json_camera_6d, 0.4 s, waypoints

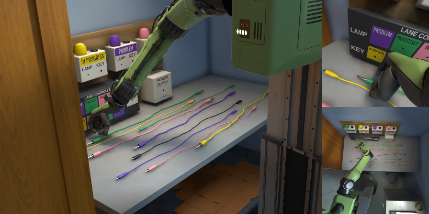R -235 106 1462, -14 98 11, -74 -18 64, 7, tips 17 31 105, 18 63 106, 6 43 73, -10 40 65. Base. Camera 1455, -6 -93 -36
{"arm": {"position": [-0.235, 0.106, 1.462], "rotation": [-0.652, -0.015, -0.758, -0.744, -0.178, 0.644], "gripper": 0.007, "thumb": [0.017, 0.031, 0.105], "index": [0.018, 0.063, 0.106], "middle": [0.006, 0.043, 0.073], "ring": [-0.010, 0.040, 0.065]}, "base": [0.000, 0.000, 0.000]}

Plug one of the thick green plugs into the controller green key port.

{"arm": {"position": [-0.238, 0.129, 1.468], "rotation": [-0.635, -0.043, -0.771, -0.751, -0.195, 0.630], "gripper": 0.010, "thumb": [0.017, 0.029, 0.106], "index": [0.017, 0.065, 0.108], "middle": [0.006, 0.044, 0.075], "ring": [-0.010, 0.040, 0.066]}, "base": [0.000, 0.000, 0.000]}
